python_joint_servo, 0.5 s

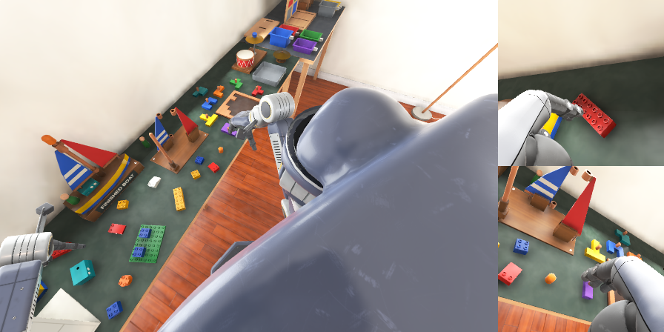R joints 86 11 -52 123 28 -96 -21, 379 -338 203, 0 0 -100, 100 0 0, 96, tips 15 -12 123, 21 106 124, 4 106 125, -13 107 122, -28 104 102. L joints 53 47 -85 79 11 -75 86, 561 324 86, 8 -6 -99, -62 -79 -1, 96, tips 15 12 123, 24 -102 126, 7 -106 125, -10 -40 66, -21 -39 60. Torso joints 631. Base. Camera 78 -48 725, 34 -37 -87, -73 -68 0
right.servo_j([1.499, 0.197, -0.906, 2.150, 0.481, -1.668, -0.360])
right.gripper.move(0.096)
right.move_thumb(0.015, -0.012, 0.123)
right.move_index(0.021, 0.106, 0.124)
right.move_middle(0.004, 0.106, 0.125)
right.move_ring(-0.013, 0.107, 0.122)
right.move_little(-0.028, 0.104, 0.102)
left.servo_j([0.930, 0.828, -1.488, 1.382, 0.188, -1.302, 1.498])
left.gripper.move(0.096)
left.move_thumb(0.015, 0.012, 0.123)
left.move_index(0.024, -0.102, 0.126)
left.move_middle(0.007, -0.106, 0.125)
left.move_ring(-0.010, -0.040, 0.066)
left.move_little(-0.021, -0.039, 0.060)
torso.move(0.631)
base.move(0.000, 0.000, 0.000)

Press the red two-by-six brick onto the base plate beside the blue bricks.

right.servo_j([1.501, 0.195, -0.906, 2.153, 0.482, -1.670, -0.361])
left.servo_j([0.573, 0.994, -1.268, 0.802, 0.290, -1.312, 1.575])
left.move_thumb(0.015, 0.012, 0.124)
left.move_index(0.024, -0.106, 0.124)
